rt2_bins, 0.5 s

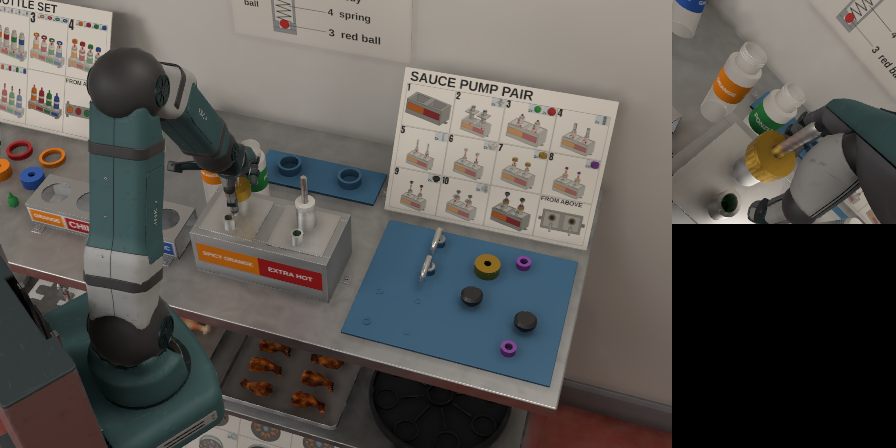R 422 305 167, 0 0 -100, 79 62 0, 65, tips 16 9 124, 22 90 125, 4 87 125. Base. Camera -166 -826 1350, 41 57 -71, 80 -61 -3

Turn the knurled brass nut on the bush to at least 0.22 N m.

0 132 164 128 128 128 142 91 128 128 128 128 128 128 128 128 128 128 128 128
